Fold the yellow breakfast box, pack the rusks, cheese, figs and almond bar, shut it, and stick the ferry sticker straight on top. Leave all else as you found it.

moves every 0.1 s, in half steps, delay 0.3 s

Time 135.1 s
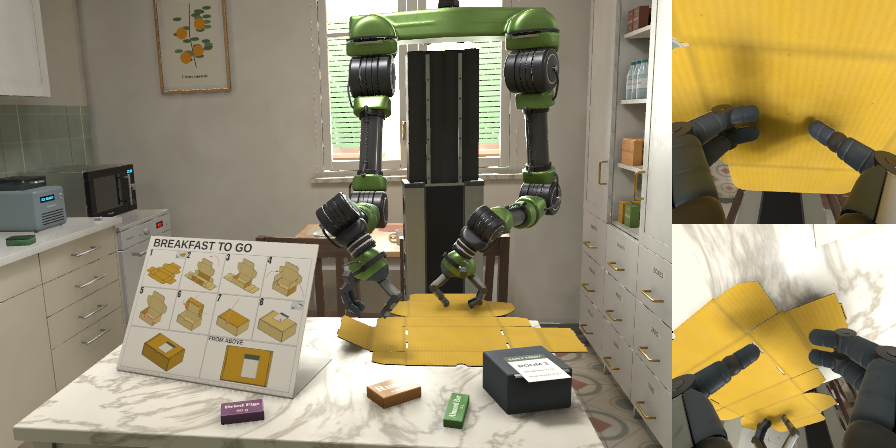C510 R517608562501599511419495558048t500467630i512532631m488532631e520563651 L577627629500600500401500514048t500533629i512468631m488468631e651565692

R579496447524548533500 L499516501
R572512440522544531500 L500524500
R563528432520540526500 L501524501
R540540441513526518500 L501520501
R519546453507514510500
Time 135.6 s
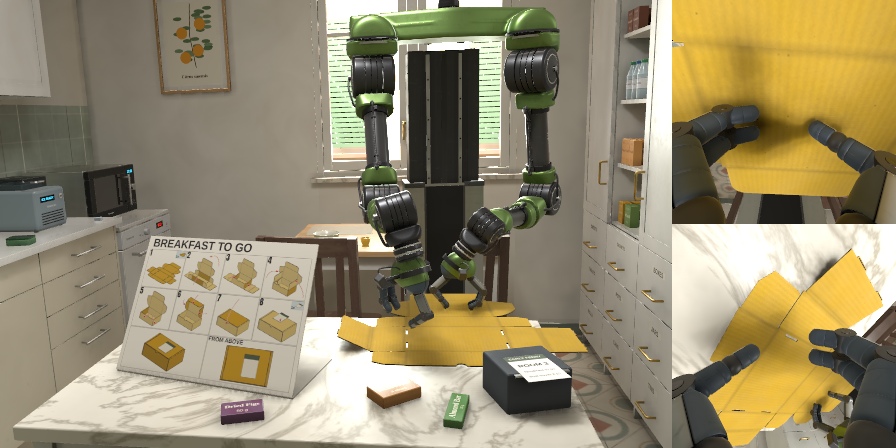C510 R533607552485594532448465578048t500467630i512532631m488532631e528557636 L577629629501600500401501514048t500533629i512468631m488468631e651565692

R506550475
R499552490
R499554501
R500552508
R501538518
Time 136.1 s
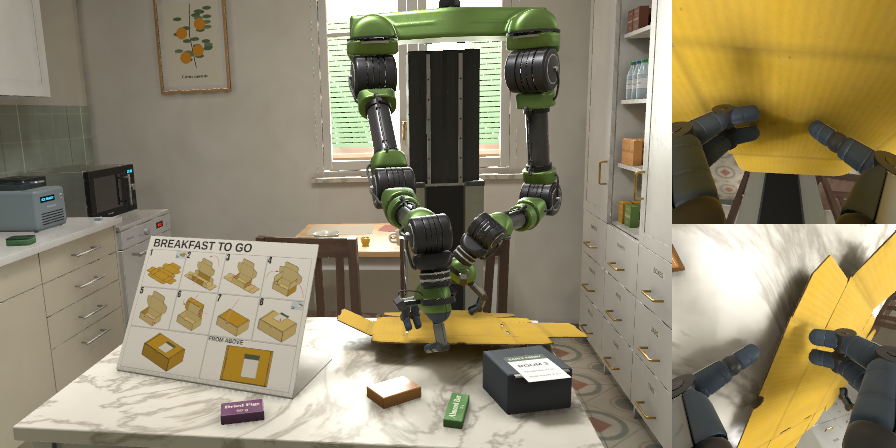C510 R539616541481588543464453581048t500467630i512532631m488532631e534544617 L577632629500600500401500514048t500533629i512468630m488468631e651565692

R504520530
R505506540 Li500499501
R505500545
R505498545
R505500542 L500498503
